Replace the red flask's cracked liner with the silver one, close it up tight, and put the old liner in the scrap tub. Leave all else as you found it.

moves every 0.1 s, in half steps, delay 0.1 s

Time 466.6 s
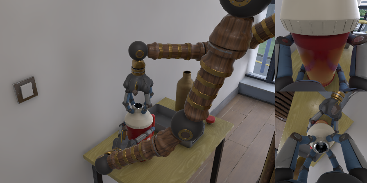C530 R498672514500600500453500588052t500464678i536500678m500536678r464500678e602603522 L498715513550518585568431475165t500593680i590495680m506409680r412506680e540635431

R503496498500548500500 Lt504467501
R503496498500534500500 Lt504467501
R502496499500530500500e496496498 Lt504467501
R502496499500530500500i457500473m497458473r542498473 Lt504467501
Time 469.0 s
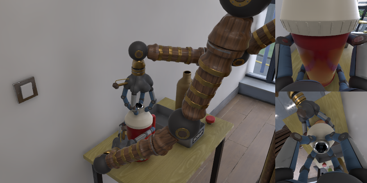C530 R498672514500600500533500594052t500464678i536495678m505535678r465504678e603606517 L498715513553518583567431473165t500593680i590495680m506409680r412505680e538635433

Rt501529484i458515473m485459474r542483472 Lt504467501
Lt504467501
Lt504467501
Lt504467501
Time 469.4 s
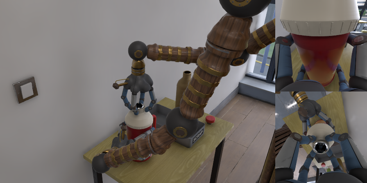C530 R498672514501600499530500596052t500463678i535497678m501535678r463502678e603606517 L499715513555519581566431471165t500593680i590495680m506409680r412505680e536634433

Rt501520491i470506485m496471485r532492483 Lt504467501
Rt500505498i493502497m498493497r508497497 Lt504467501
Rt500499500i501500500m500501500r499500500 Lt504467501
Rt500499500i501501500m499501500r499499500 Lt504467501
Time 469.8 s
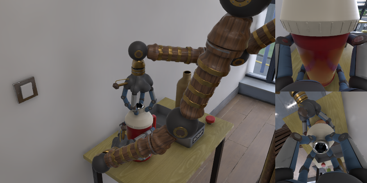C530 R498672514500600499530500595054t500462678i537496678m503536678r462503679e603606517 L498715513555519582566431471165t500593680i590494680m506409680r412505680e536634433

Rt500498500i501501500m498501500r499498500 Lt504467501
Rt500498500i501501500m498501500r498499500 Lt504467501
Rt500493500i507502500m498508500r492499500 Lt504467501
R503498498t500492500i510503500m499511500r490499500 L502498499t504467501
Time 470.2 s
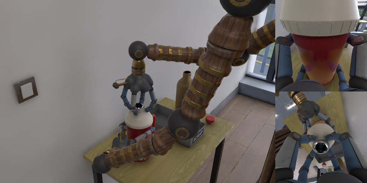C530 R498672514500600499532501595059t500460678i539497678m501539679r460502679e603606517 L498715513553519583567431473165t500593680i590494680m506409680r412506680e538635433

Rm499509500r493498500 Lt504467501
Lt504467501
R503494500t500499500 Lt504467501
R504478499 Lt504467501
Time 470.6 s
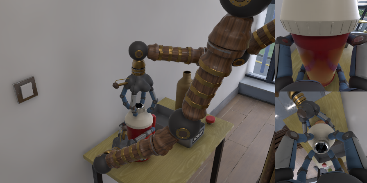C530 R498672514500600499532501595077t500452678i548499679m500549679r452500679e603606517 L498715513553519583567431473165t500593680i590495680m506409680r412506680e538635432

R507462500 Lt504467501
R518448504500504500500 Lt504467501
R537448512502510499500 Lt504467501
R568472526502514499500 Lt504467501
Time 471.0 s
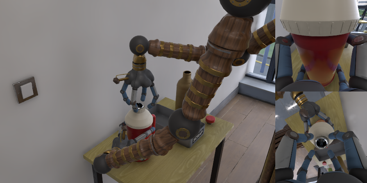C530 R501663514500600500534501594077t500452678i548499679m500549679r452500679e606607519 L498715513553519583567431473165t500593680i590495680m506409680r412506680e538635432

R592500538500514500500e573546512 Lt504467501
R597526544499516498500e580550506 Lt504467501
R592544548499516498500e578546496 Lt504467501
R586552550500516497500 Lt504467501
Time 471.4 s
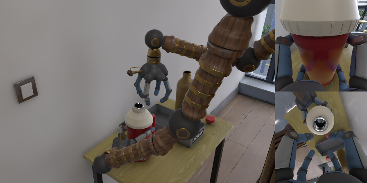C530 R519664523499600499545501589077t500452678i548499679m500549679r452500679e624619519 L498715513553519583567431473165t500593680i590495680m506409680r412506680e538635432

R583554552502516499500 Lt504467501
R582558551502514499500 Lt504467501
R582558551500514497500 Lt504467501
R582556551500516497500 Lt504467501
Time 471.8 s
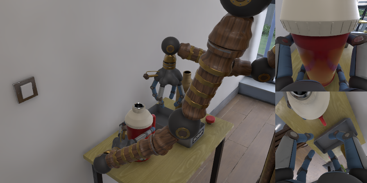C530 R537677535499600499555501584077t500452678i548499679m500549679r452500679e640628513 L498715513553519583567431473165t500593680i590494680m506408680r412506680e538634433

R582556551502516499500 Lt504467501
R582556551502514499500 Lt504467501
R582556551502514499500 Lt504467501
R582556551502514499500 Lt504467501
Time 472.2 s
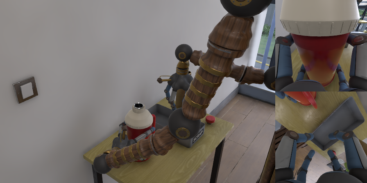C530 R555689546500600499564501576077t500452678i548499679m500549679r452500679e652633505 L498715513553519583567431473165t500593680i590494680m506408680r412506680e537634433

R579556550503514500500 Lt504467501
R579554550503516500500 Lt504467501
R581554549502516499500 Lt504467501
R582556551502514499500 Lt504467501
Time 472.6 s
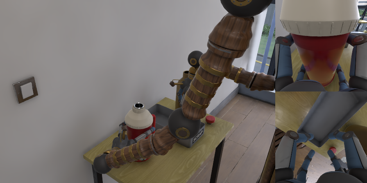C530 R570701557499600500572501569077t500452678i548499679m500549679r452500679e658636498 L498715513553519583567431473165t500593680i590494680m506408680r412506680e537634433

R580556552502514499500 Lt504467501
R579556550500516500500 Lt504467501
R579554550501516502500 Lt504467501
R577554547503514500500 Lt504467501
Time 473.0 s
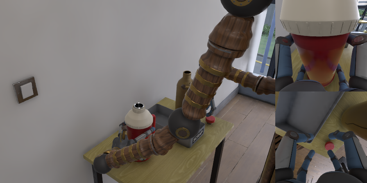C530 R590715570499600499581501559077t500452678i548499679m500549679r452500679e662637494 L498715513553519583567431473165t500593680i590494680m506409680r412506680e537634433

R569548540502512499500 Lt504467501
R550534529502510499500 Lt504467501
R530520520 Lt504467501
R513508507502502499500 Lt504467501
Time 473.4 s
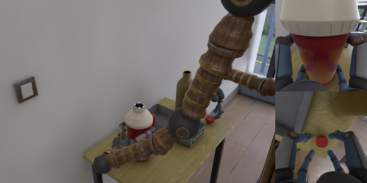C530 R603725578499600500585501552077t500452678i548500679m500549679r452500679e664637495 L498715513553519583567431473165t500593680i590494680m506408680r412506680e537634433

Lt504467501
Lt504467501
Lt504467501
Lt504467501
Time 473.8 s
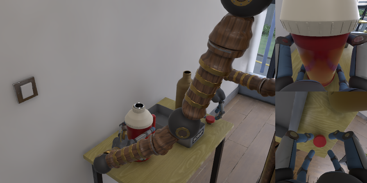C530 R604725579500600500586500552077t500452678i548499679m500549679r452500679e664637495 L498715513553519583567431473165t500593680i590494680m506408680r412506680e537634433

R502500499 Lt504467501
R504514495 Lt504467501
R504534489m500499500r501500500 Lt504467501
R504538489t500505500i494501500m500494500r507500500 Lt504467501
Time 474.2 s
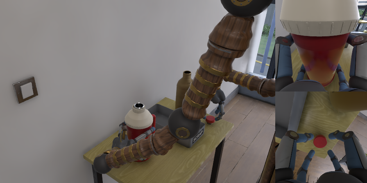C530 R604729578500600500586500552077t500452678i548499679m500549679r452500679e664637494 L498715513553519583567431473165t500593680i590494680m506408680r412506680e537634433

R504532495t500511500i489501500m500489500r512500500 Lt504467501
R502518499i489500500m500489500r512500500 Lt504467501
R500506500t500511501i488500500m500488500r512500500 Lt504467501
R502500499t500511501i488500500m500488500r511500500 Lt504467501
